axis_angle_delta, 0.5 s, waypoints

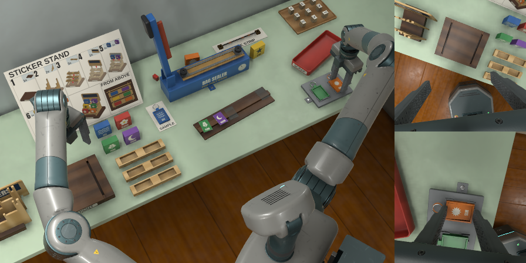R 227 -877 34, 0 0 -100, -88 48 0, 56. L 707 33 316, 0 0 -100, 0 -100 0, 128. Base. Camera -68 513 1692, 31 -46 -83, -83 -55 -1

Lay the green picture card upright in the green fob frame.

right position: 0.1 0.5 2.3; rotation: -0.59 -0.81 0.04 0.1
left position: 0.0 0.0 0.0
base: 0.0 0.0 0.0
